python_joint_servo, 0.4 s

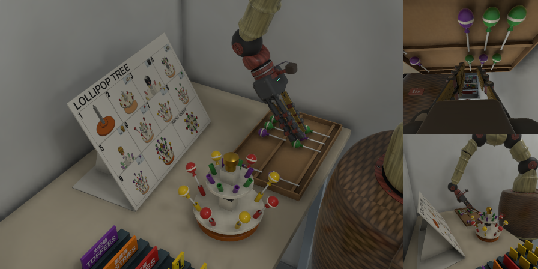R joints 20 37 38 79 -20 61 -15, 412 -228 63, -61 -10 -79, 17 -99 -1, 32. Torso joints 334. Base. Camera -51 712 788, 53 -61 -59, -76 -65 0
arm.servo_j([0.351, 0.653, 0.660, 1.377, -0.349, 1.071, -0.256])
arm.gripper.move(0.032)
torso.move(0.334)
base.move(0.000, 0.000, 0.000)

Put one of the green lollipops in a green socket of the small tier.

arm.servo_j([0.350, 0.656, 0.663, 1.375, -0.351, 1.059, -0.246])
